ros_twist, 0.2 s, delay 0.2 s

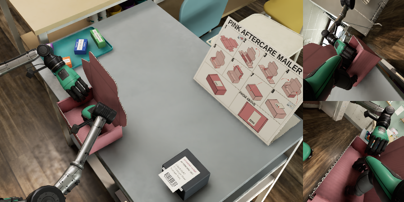R 579 -43 837, 1 -1 -100, 2 100 -1, 60, tips 15 9 125, 21 85 125, 5 84 125, -13 85 121, -27 88 110. L 606 100 862, 33 -30 -90, 15 95 -27, 3, tips 15 -39 121, 22 -57 123, 5 -58 124, -12 -59 120, -27 -63 109. Base. Camera 324 -758 1895, 38 50 -78, 80 -60 0

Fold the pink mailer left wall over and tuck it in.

right_twist: {linear: {x: 0.000, y: 0.000, z: 0.000}, angular: {x: 0.00, y: 0.00, z: 0.00}}
right_gripper: {position: 0.063}
right_thumb: {thumb_x: 0.000, thumb_y: 0.000, thumb_z: 0.000}
right_index: {index_x: 0.000, index_y: 0.000, index_z: 0.000}
right_middle: {middle_x: 0.000, middle_y: 0.000, middle_z: 0.000}
right_ring: {ring_x: 0.000, ring_y: 0.000, ring_z: 0.000}
right_little: {little_x: 0.000, little_y: 0.000, little_z: 0.000}
left_twist: {linear: {x: -0.001, y: -0.008, z: -0.026}, angular: {x: 0.89, y: -0.04, z: 0.33}}
left_gripper: {position: 0.000}
left_thumb: {thumb_x: 0.000, thumb_y: 0.000, thumb_z: 0.000}
left_index: {index_x: 0.000, index_y: 0.000, index_z: 0.000}
left_middle: {middle_x: 0.000, middle_y: 0.000, middle_z: 0.000}
left_ring: {ring_x: 0.002, ring_y: 0.002, ring_z: 0.005}
left_little: {little_x: 0.000, little_y: 0.000, little_z: 0.000}
cmd_vel: {linear: {x: 0.000, y: 0.000}, angular: {z: 0.00}}
